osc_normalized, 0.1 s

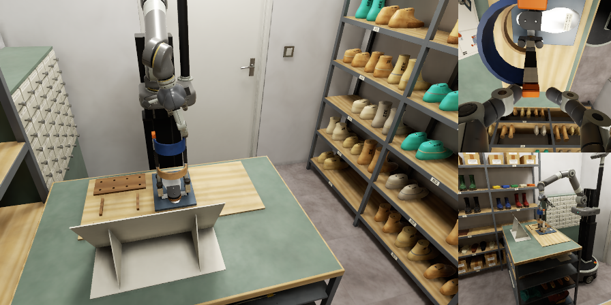R 629 45 336, -2 25 -97, -100 1 3, 34, tips 0 -30 176, 30 125 157, 0 27 178, -30 124 157. Base. Camera 1594 -71 858, -80 25 -55, 27 96 4

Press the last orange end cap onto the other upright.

[-0.009, 0.000, 0.001, 0.000, 0.000, 0.000, 0.56, 0.000, 0.000, 0.000, 0.000, 0.000, 0.000, 0.000, 0.000, 0.000, 0.000, 0.000, 0.000, 0.000, 0.000, 0.000]
